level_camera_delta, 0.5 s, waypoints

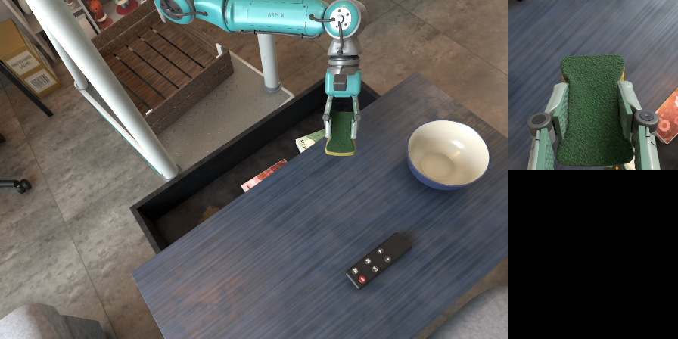R 104 702 455, -6 74 -67, -99 7 16, 42. Camera 1357, -12 88 46, 99 13 0

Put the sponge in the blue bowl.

R622475472506490503499
